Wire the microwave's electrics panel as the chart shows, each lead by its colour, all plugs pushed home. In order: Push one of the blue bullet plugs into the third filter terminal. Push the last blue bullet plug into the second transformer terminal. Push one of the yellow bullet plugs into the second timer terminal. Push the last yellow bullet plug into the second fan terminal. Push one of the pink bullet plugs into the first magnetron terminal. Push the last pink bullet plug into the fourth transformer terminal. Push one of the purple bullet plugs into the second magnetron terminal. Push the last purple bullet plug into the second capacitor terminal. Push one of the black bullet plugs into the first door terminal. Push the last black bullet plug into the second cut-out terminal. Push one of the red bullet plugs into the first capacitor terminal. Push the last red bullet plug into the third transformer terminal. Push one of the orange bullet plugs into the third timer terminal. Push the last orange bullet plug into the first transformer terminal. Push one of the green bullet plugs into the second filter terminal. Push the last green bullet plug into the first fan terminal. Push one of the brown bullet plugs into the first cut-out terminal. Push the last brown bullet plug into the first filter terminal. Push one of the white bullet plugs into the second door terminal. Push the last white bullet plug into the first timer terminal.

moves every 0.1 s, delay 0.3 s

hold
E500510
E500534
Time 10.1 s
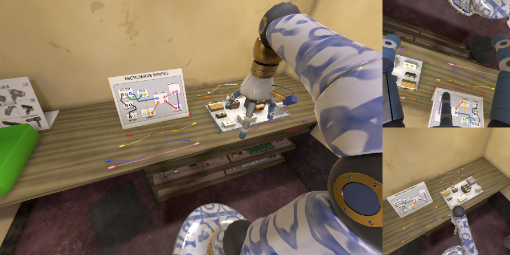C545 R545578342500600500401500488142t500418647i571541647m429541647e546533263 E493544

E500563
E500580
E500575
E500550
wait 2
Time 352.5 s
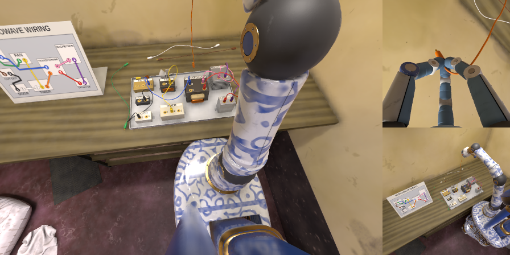C566 R508540410496570571403513482000t500488646i506501649m495501649e527529293 E493566

R456498458492501511500
R455502457491501511500
R456504458490501511500
R455504458489501511500
R455504458489500510500
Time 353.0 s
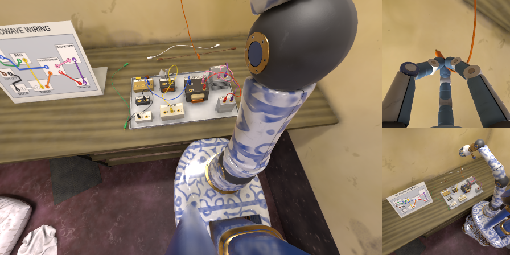C566 R490526393478570568403485483000t500488646i506501649m495501649e527527287 E493566

R455504457490500510500
R455504457490501510500
R455503457489501510500
R455504458489501510500
R456504458489501510500
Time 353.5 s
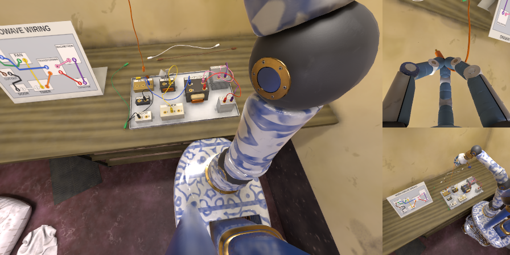C566 R466528370465576555407464490000t500488646i506501649m495501649e527526280 E493566

R456503457489501510500
R455504458489500509500
R456507459490500509500
R456510459489501508500
R457515459489502507500
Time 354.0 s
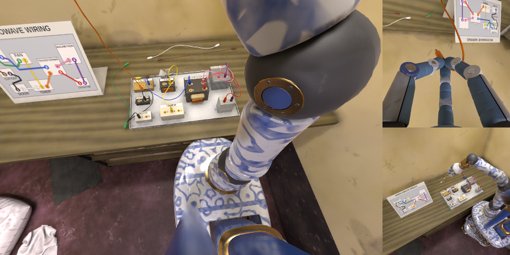C566 R442530347453577542415447501000t500488646i506501649m495501649e525526278 E493566

R458521461489501506500
R462527463490501505500
R468534467490501504500
R483543478492501501500
R498550488494500498500
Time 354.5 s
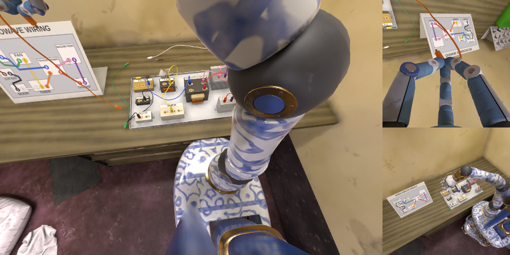C566 R419537325443577528423438514000t500488646i506501649m495501649e520527278 E493566

R512551499497500496500
R519548504498500495500
R525543507498500495500
R530537508498500496500
R535531509498500497500
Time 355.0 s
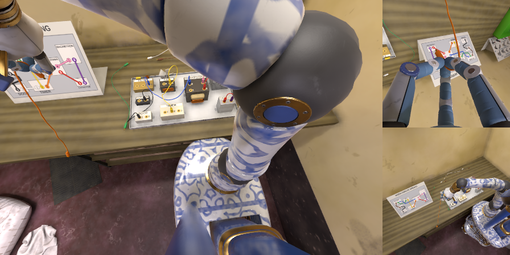C566 R412560315444580520423440523000t500488646i506501649m495501649e522526276 E493566

R539527510498500497500
R541526511498500497500e520500488
R542525511498499497500
R543526511498499497500
R544526512499500496500
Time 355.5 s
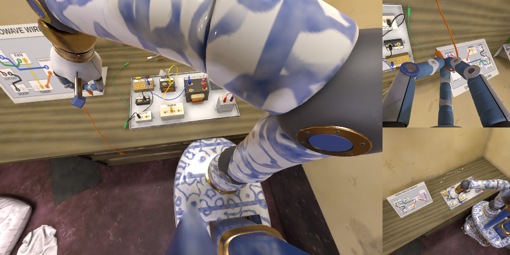C566 R429580319449584517420446525000t500488646i506501649m495501649e531525269 E493566

R545527512499500496500
R545527512498500496500
R547528512498500497500
R547529512498500497500
R548529512498500496500
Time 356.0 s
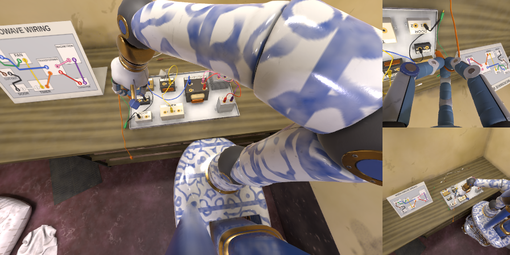C566 R451594325452587514417450525000t500488646i506501649m495501649e541526263 E493566

R547530513499500496500
R542533512498500496500
R535536510498500496500
R521532506498500496500
R508525502499500496500
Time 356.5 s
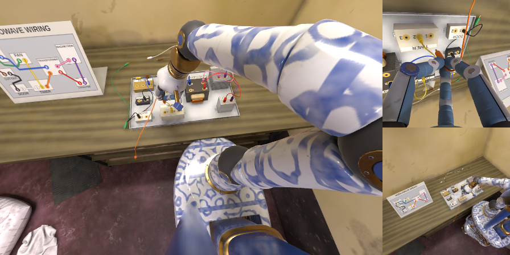C566 R477609331456589511415455526000t500488646i506501649m495501649e545527260 E493566

R501514500
hold
hold
hold
hold
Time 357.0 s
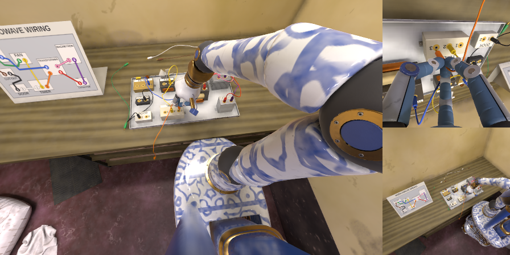C566 R486624334461592508412460527000t500488646i506501649m495501649e541526265 E493566

hold
hold
hold
hold
hold
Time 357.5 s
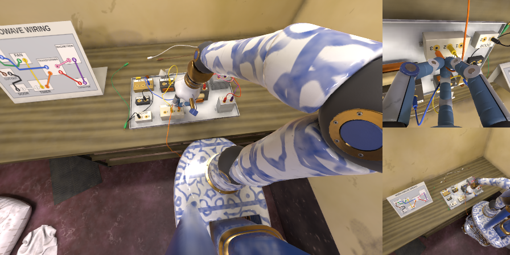C566 R486624334461592508412461527000t500488646i506501649m495501649e541526265 E493566

hold
hold
hold
hold
hold
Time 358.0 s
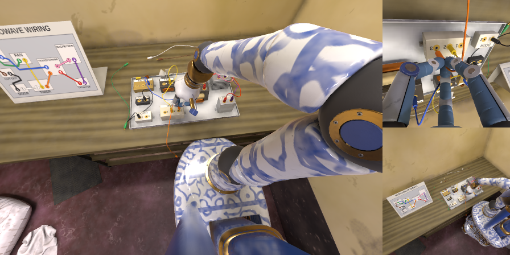C566 R486624334461592508412461527000t500488646i506501649m495501649e541526265 E493566

hold
hold
hold
hold
hold
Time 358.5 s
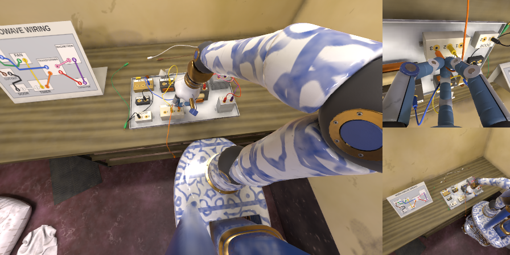C566 R486624334461592508412461527000t500488646i506501649m495501649e541526265 E493566

hold
hold
hold
hold
R501503499503501504500
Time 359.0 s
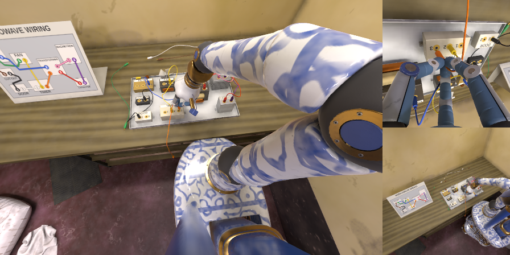C566 R486624334461592508412461527000t500488646i506501649m495501649e541526265 E493566

R502505497505501507500
R502505497505501507500
R500505499503500505500
R499505501502500503500
R499503502
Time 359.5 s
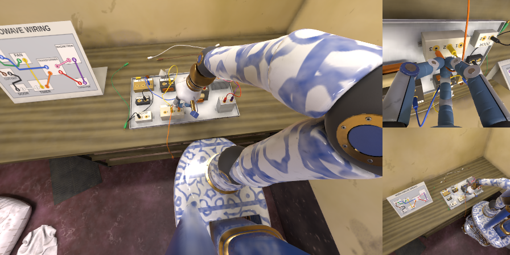C566 R487625333457589512415455527000t500488646i506501649m495501649e543526264 E493566

R499502502
R499502502
R499503501
R499503501
R499504501
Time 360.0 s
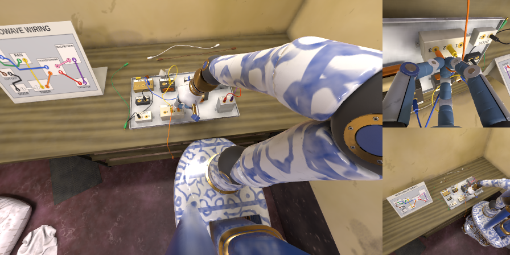C566 R486627334452587515417450525000t500488646i506501649m495501649e544526264 E493566

R500505500
hold
hold
hold
R499503499497500492500t500505498i488494493m511495494
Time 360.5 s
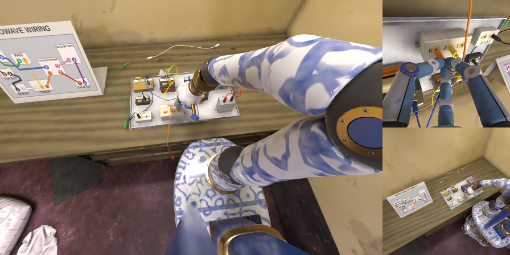C566 R486628334453587515417450525000t500488646i506502649m495502649e543526265 E493566

R499504499495500485500t500504499i494498495m505498496
R498503500494500481500t500502500i501502497m499502497
R498502501494500480500t500501500i503503498m497503498
R498501501494500481500t500501500m497502498
R498500501494500482500i502501499m497501499
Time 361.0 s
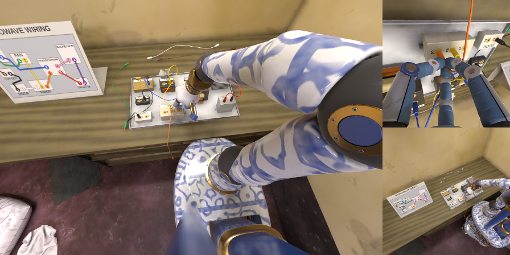C566 R486629334462592512412460527000t500489646i506502649m495502648e540526267 E493566

R499500501497500489500
R499500500499500496500i501500499m499500500
Ri501500500m500499501
R500500500t500502499i498498499m502499499
Rt500505498i494496497m506496497
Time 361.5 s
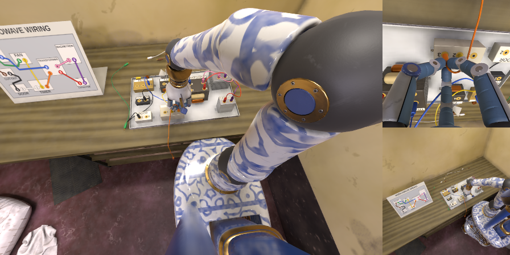C566 R486629334491600503405491529005t500490646i509505646m491506646e531525274 E493566

Rt500502500i499500501m502499500
R500499500t500498501i502501501m500500501
Rt500502499i497499499m503498499
R500499500t500506497i493496496m507496496
R500500500
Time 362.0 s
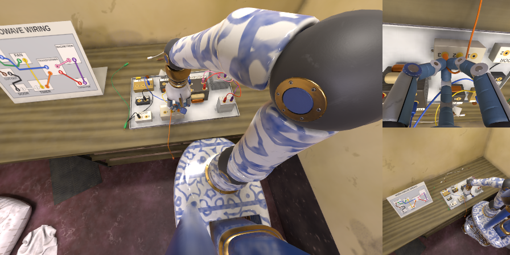C566 R486629334491600503405491529002t500492646i508504646m492505646e531525275 E493566

R501502501i494497497
R501504501t500504498
R501506501
R501509500
R500511500
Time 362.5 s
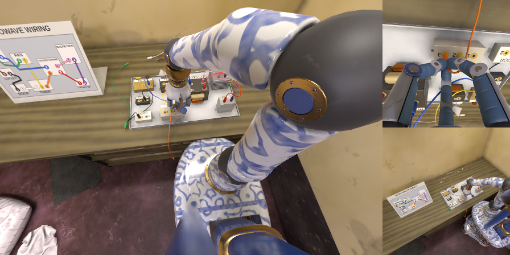C566 R486629334491600503405491529000t500493646i508504646m493504646e531525275 E493566

R500512500
R500510501t500505498i492496496m507496497
R500508501t500505498i491495495m508495496
R500503501t500506498i490494495m509495495
R500499501t500507497i488494494m510494494
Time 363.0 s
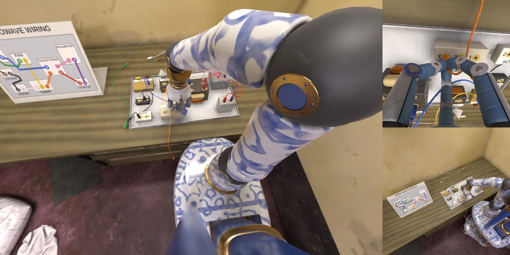C566 R486631334491600503405490529001t500493645i509505646m493504645e530525276 E493566

R500499501
hold
R500500500t500508496i487493493
hold
hold
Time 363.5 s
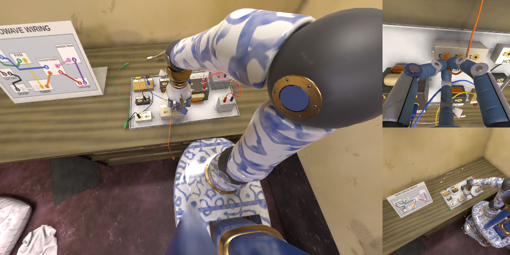C566 R486631334491600503405491529001t500493646i509505646m493504645e530525275 E493566

hold
hold
hold
R500502501
R500503501
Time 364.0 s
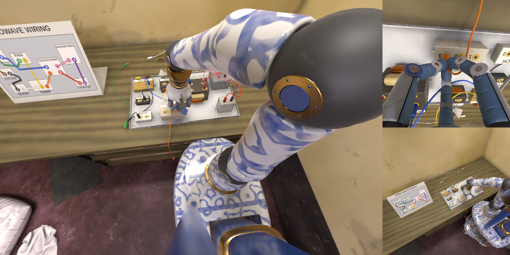C566 R486631334491600503405491529001t500493646i509505646m493504645e530525275 E493566

R500506501
R500509501
R499511501
R499513501
R499514501
